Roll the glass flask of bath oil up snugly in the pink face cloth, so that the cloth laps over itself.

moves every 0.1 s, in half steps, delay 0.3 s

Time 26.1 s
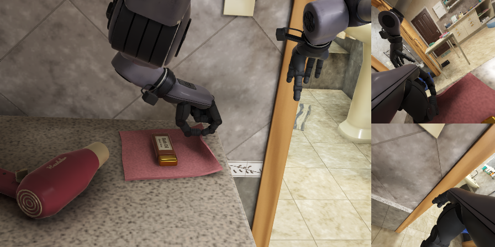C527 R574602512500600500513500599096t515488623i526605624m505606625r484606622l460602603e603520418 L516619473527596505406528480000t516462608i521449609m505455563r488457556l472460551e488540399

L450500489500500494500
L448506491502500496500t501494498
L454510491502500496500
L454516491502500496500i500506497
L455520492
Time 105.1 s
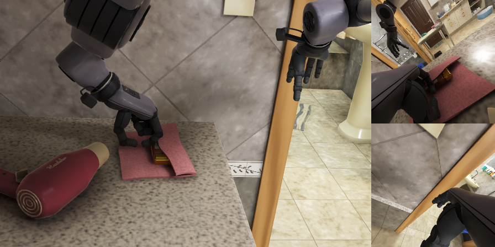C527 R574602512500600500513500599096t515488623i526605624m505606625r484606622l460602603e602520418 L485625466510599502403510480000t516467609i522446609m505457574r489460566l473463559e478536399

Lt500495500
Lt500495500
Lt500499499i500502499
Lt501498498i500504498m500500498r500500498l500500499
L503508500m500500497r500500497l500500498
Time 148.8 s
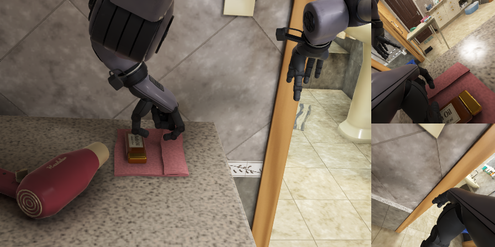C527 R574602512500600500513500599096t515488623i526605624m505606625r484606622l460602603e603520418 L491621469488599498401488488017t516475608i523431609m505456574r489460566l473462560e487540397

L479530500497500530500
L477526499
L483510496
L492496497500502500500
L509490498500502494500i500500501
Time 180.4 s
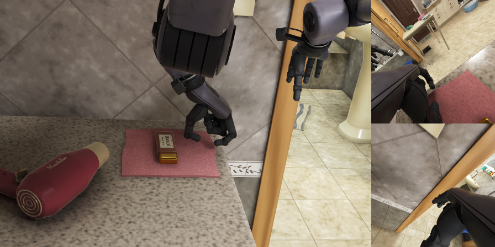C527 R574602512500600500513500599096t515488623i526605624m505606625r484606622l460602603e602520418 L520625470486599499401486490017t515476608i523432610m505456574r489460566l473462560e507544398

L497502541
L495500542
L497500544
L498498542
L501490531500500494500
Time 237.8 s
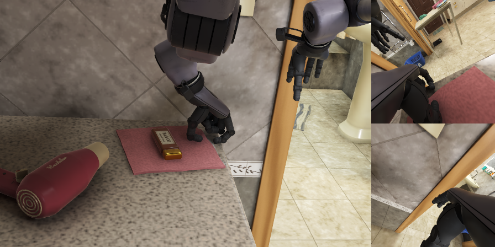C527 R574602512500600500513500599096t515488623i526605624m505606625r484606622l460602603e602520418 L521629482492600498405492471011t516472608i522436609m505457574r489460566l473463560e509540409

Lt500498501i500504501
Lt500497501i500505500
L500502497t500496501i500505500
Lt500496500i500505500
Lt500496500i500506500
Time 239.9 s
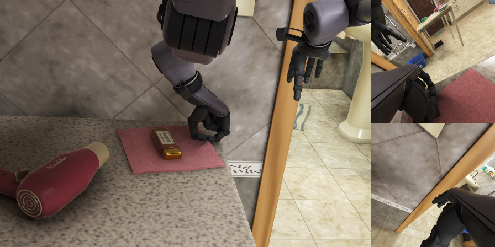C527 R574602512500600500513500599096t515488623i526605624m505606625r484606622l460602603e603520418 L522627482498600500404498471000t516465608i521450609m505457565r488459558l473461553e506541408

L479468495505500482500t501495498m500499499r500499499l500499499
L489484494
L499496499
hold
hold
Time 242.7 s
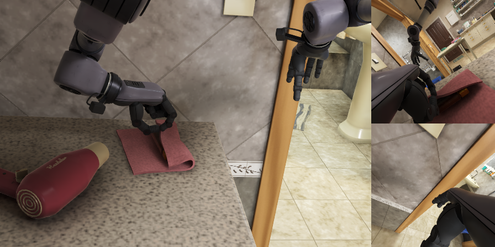C527 R574602512500600500513500599096t515488623i526605624m505606625r484606622l460602603e602520418 L496619474542590513414544473000t516463608i521451609m505455563r488457556l472460551e479531412

L496506498
L490510498499500501500
L489510499500500503500e509474549
L493506495e510470550
Le508476539
hold
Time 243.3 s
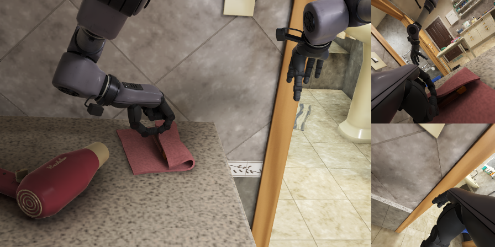C527 R574602512500600500513500599096t515488623i526605624m505606625r484606622l460602603e602520418 L495620474541590512414543473000t516463608i521451609m505455563r488457556l472460551e480529416

hold
hold
hold
hold
L493506501498500504500e495516474
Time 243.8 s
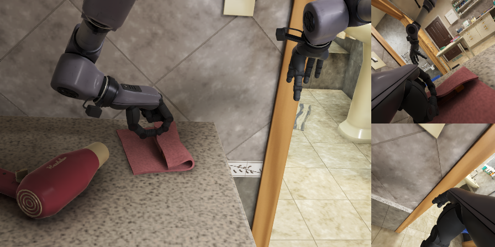C527 R574602512500600500513500599096t515488623i526605624m505606625r484606622l460602603e602520418 L494621473541591513414543473000t516463608i521451609m505455563r488457556l472460551e481525423

L489508499498500507500e489530453
Lt501494497
L499502499500500503500
hold
hold
hold
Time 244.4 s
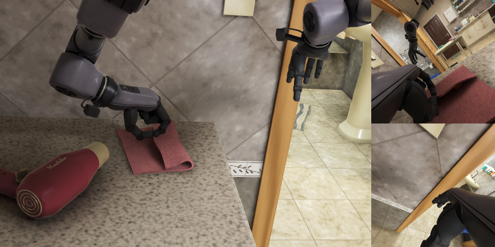C527 R574602512500600500513500599096t515488623i526605624m505606625r484606622l460602603e602521418 L493622473538592511412539473000t515463609i521451609m505455563r488457556l472460551e480528417

L496500501497500506500
L494500500497500511500t501498498i500500498m500501503r500501502l500501502
L493502495495500515500t500507499i501488500m500502507r500501505l501502505
L493502495497500514500t500512501i502481501m500501507r500503507l500501506
L493500498497500514500t500512501i502483502m500500506r500502507l500501505
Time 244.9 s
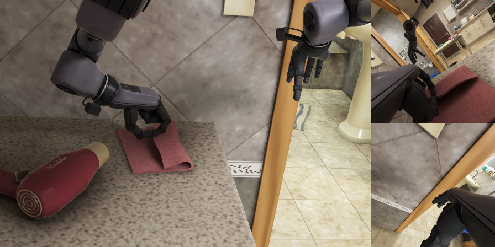C527 R574602512500600500513500599096t515488623i526605624m505606625r484606622l460602603e602521418 L492622473535593510411536472000t515463609i521452609m505455563r488457556l472460551e479530414

L493500498497500514500m500500506r500501505l500501504
L494502497495500515500m500500504r500500503
L493498498497500514500
L485486498498500510500l500500501
L473478497498500507500
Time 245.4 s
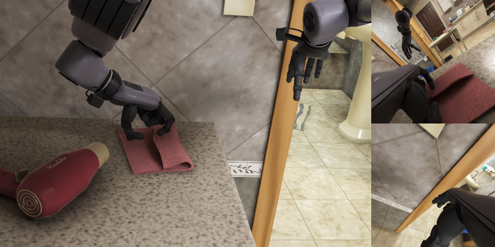C527 R574602512500600500513500599096t515488623i526605624m505606625r484606622l460602603e603521418 L490622472521598506407522471016t515475609i523432610m505457574r489460565l473462559e478535403

L465486500497500511500
L460498504493500520500
L462506505493500522500
L466508507495500521500
L479506503497500514500
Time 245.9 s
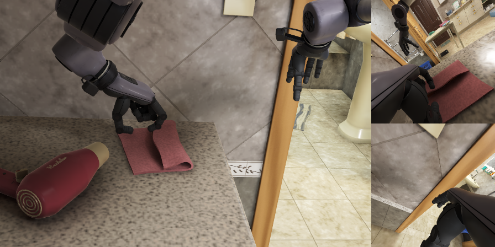C527 R574602512500600500513500599096t515488623i526605624m505606625r484606622l460602603e603521418 L484619471512599503405512471017t515476609i523432610m505456574r489460566l473462560e475535399

hold
L499502499
hold
hold
L500520500503500492500
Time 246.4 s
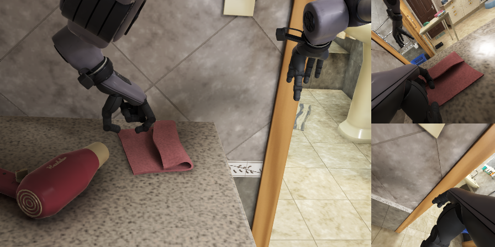C527 R574602512500600500513500599096t515488623i526605624m505606625r484606622l460602603e602521418 L477621472500600500404500471017t515476609i523432610m505456574r489460566l473462560e476535401

L500538500505500485500
L500540503
L503530503502500496500
hold
L501506499
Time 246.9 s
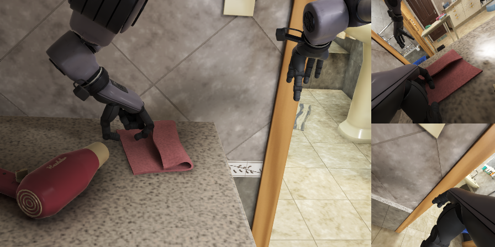C527 R574602512500600500513500599096t515488623i526605624m505606625r484606622l460602603e602521418 L477627472507600502405507471017t515476609i523432610m505456574r489460566l473462560e478532410

hold
hold
Lt500498500i500501500
Lt500495500i500505500
hold
Li500504501
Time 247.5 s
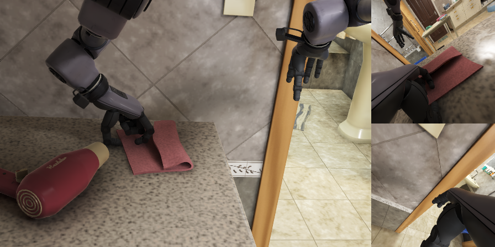C527 R574602512500600500513500599096t515488623i526605624m505606625r484606622l460602603e602521418 L478629473507600502405508471016t515476608i523432609m505456574r489460566l473462560e480530415

Li500504501
Lt500498500i500500501
Lt500497500i500499500
L497502497t500496500i500499500
Lt500496499
Lt500496499
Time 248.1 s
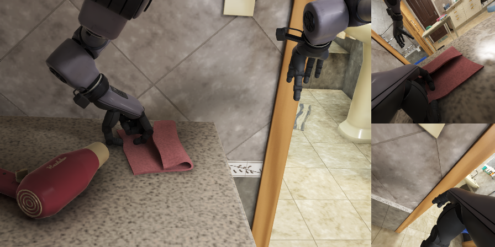C527 R574602512500600500513500599096t515488623i526605624m505606625r484606622l460602603e603521418 L478629473507600502405508471010t515471609i522436610m505456574r489460566l473462560e480530415

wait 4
Lt501497500
hold
L501504499
Lt500496499
Lt500500499
L500502497t501498498i500504499m500500499r500500499l500500499
Lt501495497i499506497m500500497r500500497l500500497
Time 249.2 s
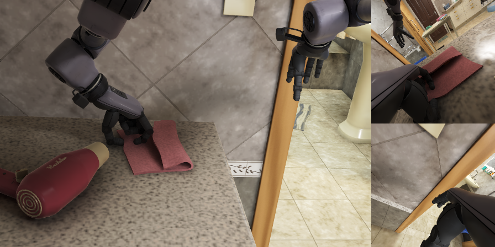C527 R574602512500600500513500599096t515488623i526605624m505606625r484606622l460602603e602521418 L478629473507600502405508471008t515468609i523434610m505456574r489460566l473462560e480530415

L500502497
Li500505498m500500497r500500497l500500497
Lm500500497r500500497l500500498
Lt500497499m500500497l500500498
Lt500497499i500502500m500500497r500500497l500500498
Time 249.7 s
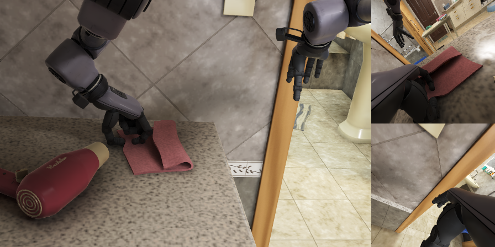C527 R574602512500600500513500599096t515488623i526605624m505606625r484606622l460602603e602521418 L478629472507600502405508471003t516466607i522439607m505456571r489460563l473462557e480530414

Li500503500m500500497l500499498
Lt501496499i500504499m500500497r500499497l500499498
L500502500t501494499i500505499m500500497l500499498
Lt501494498i500505499m500500497r500499498l500499498
Lt501495498i500504499m500499498r500499499
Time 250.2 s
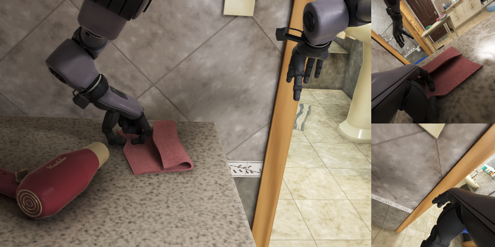C527 R574602512500600500513500599096t515488623i526605624m505606625r484606622l460602603e602521418 L478629472507600502405508471001t516464607i522440608m505456567r489460559l473462554e480530414

Lt500495498i499504499r500499499l500499499
Lm500499499r500498499
Lt501495498
L500500500499500501500t501495499i500503500
L503494500497500511500
L506488500493500522500
L510482499492500527500
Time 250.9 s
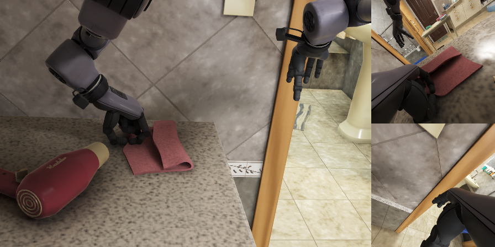C527 R574602512500600500513500599096t515488623i526605624m505606625r484606622l460602603e602521418 L478629472507600502405507471000t516460606i522445607m505455563r488457556l472460551e480530415

L513478505492500527500i500503499
L514472506495500524500
L514472503496500517500t500497499
L508482503498500510500
hold
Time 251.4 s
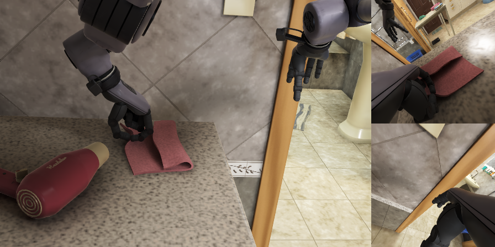C527 R574602512500600500513500599096t515488623i526605624m505606625r484606622l460602603e603521418 L479625472490599496405489471000t516459607i522445608m505455563r488457556l472460551e481536403

Li500503499
hold
L501498499t501496499
L510490502498500504500t501496498i500504498
L520482507497500508500
L528476510497500511500t501496498
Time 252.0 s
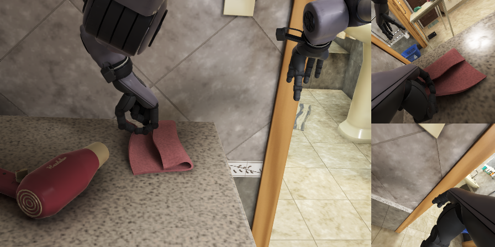C527 R574602512500600500513500599096t515488623i526605624m505606625r484606622l460602603e602521418 L480621473482598495406481471000t516458607i522446608m505455563r488457556l472460551e483538400

L531478510495500513500
L532482509493500520500
L535486511493500525500
L536490510492500529500
L532496509490500531500
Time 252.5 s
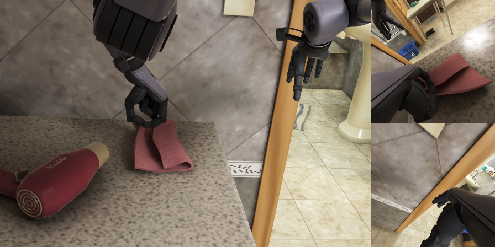C527 R574602512500600500513500599096t515488623i526605624m505606625r484606622l460602603e602521418 L485617474475596492408474472000t516458608i522446608m505455563r488457556l472460551e487540399

L521498505493500520500
L510500502t501495498
hold
Li500504498
hold
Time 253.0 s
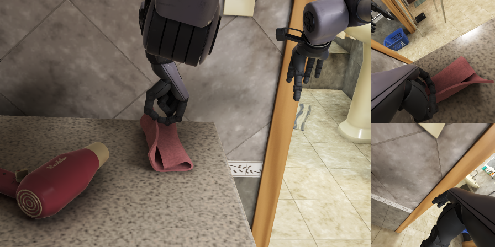C527 R574602512500600500513500599096t515488623i526605624m505606625r484606622l460602603e603521418 L492615477454588486416452474000t516458608i522446608m505455563r488457556l472460551e502542403

hold
Li500505498
hold
hold
L513502505497500514500t501494497
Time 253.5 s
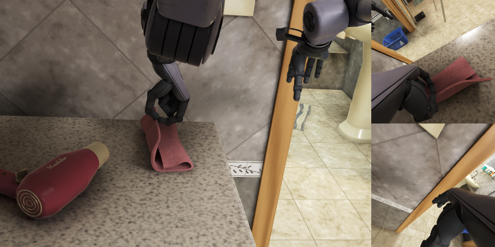C527 R574602512500600500513500599096t515488623i526605624m505606625r484606622l460602603e602521418 L492615476454588486416452474000t516458608i522446609m505455563r488457556l472460551e502542403

L525502510492500527500
L538504512492500529500
L531506510493500525500
L518506505495502515500i500505497
L508502503
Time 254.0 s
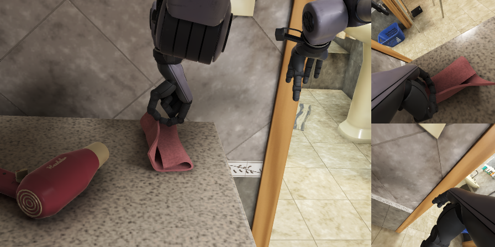C527 R574602512500600500513500599096t515488623i526605624m505606625r484606622l460602603e602521418 L494615477447583483421444476000t516458608i521446609m505455563r488457556l472460551e508542406

hold
hold
hold
hold
hold
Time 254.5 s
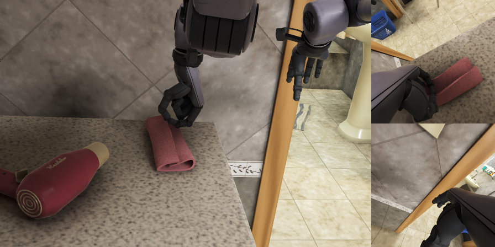C527 R574602512500600500513500599096t515488623i526605624m505606625r484606622l460602603e602521418 L497615479437576481428435478000t516458608i521447609m505455563r488457556l472460551e515540410

hold
hold
hold
L506504500498500504500
L511508503498500507500
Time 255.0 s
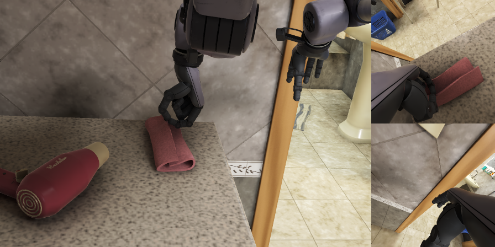C527 R574602512500600500513500599096t515488623i526605624m505606625r484606622l460602603e602521418 L497616478438576481427435478000t516458608i521447609m505455563r488457556l472460551e515540410

L514510506498500507500
L510510505498500507500
L504506502
hold
hold
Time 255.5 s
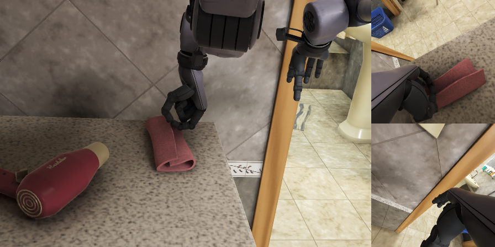C527 R574602512500600500513500599096t515488623i526605624m505606625r484606622l460602603e602521418 L499617479434573480430431479000t515458608i521447609m505455563r488457556l472460551e518539413

hold
L506500503
L508500503
L508500503
hold
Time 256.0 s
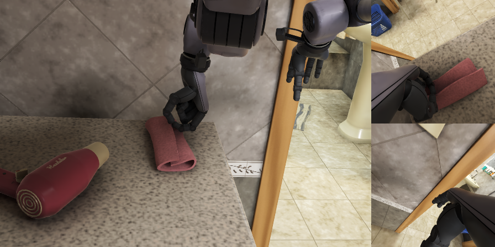C527 R574602512500600500513500599096t515488623i526605624m505606625r484606622l460602603e602521418 L500618479433572480431430479000t515458608i521447609m505455563r488457556l472460551e519538413

hold
hold
hold
L501504501
L501508501
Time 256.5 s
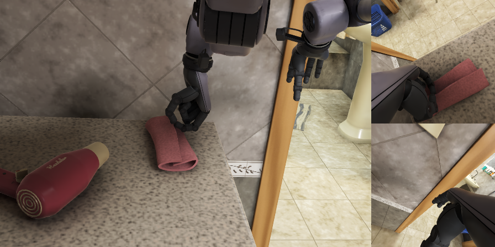C527 R574602512500600500513500599096t515488623i526605624m505606625r484606622l460602603e602521418 L501618480433572480431430479000t515458608i521447609m505455563r488457556l472460551e519538413

L503510500
L503508500
L503506500
hold
hold
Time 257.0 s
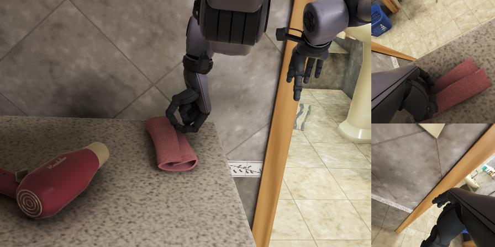C527 R574602512500600500513500599096t515488623i526605624m505606625r484606622l460602603e602521418 L501619480433572480431430479000t515458608i521447609m505455563r488457556l472460551e520538414

hold
L498500504
L497498508
L497498508
hold
hold
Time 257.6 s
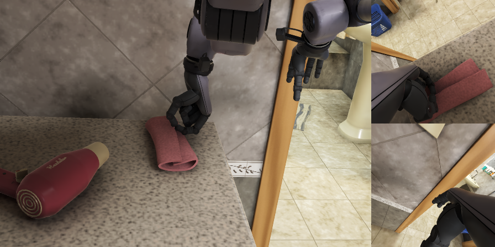C527 R574602512500600500513500599096t515488623i526605624m505606625r484606622l460602603e602521418 L501620480433572480431430479000t515458608i521447609m505455563r488457556l472460551e520537416

hold
L500498500501500499500t501496497i500504498m500500501r500501501
L500496500502500496500t500503499i500498500m500501505r500502504l500501503
L501496501t500511500i501491501m500499507r500500506l500501504
L501498501500500497500t500513500i501489501m500501509r500502508l501503506
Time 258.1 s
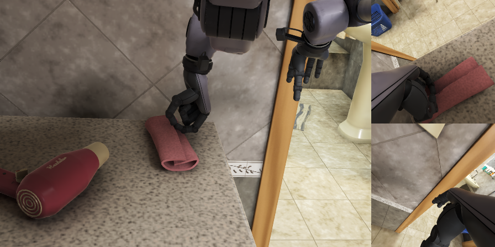C527 R574602512500600500513500599096t515488623i526605624m505606625r484606622l460602603e602521418 L501619481434572480431431479000t515458608i521447609m505455563r488457556l472460551e520537416

L504496502502500496500t500511501m500501507r500502507l500502506
L501496499502500496500t500505500
L501496499502500496500
hold
L501496501500500497500
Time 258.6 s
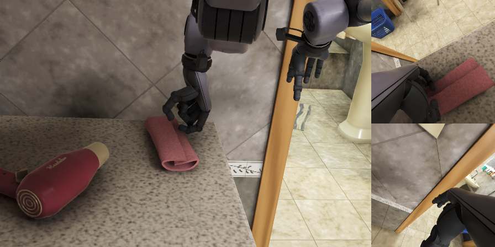C527 R574602512500600500513500599096t515488623i526605624m505606625r484606622l460602603e603521418 L502618481436575481429434478010t515471608i522436610m505457574r489460566l473463559e519538415

L503494503500500494500
L505474506503498486500
L505454509507498478500
L497440511508500473500
L488444511508502473500
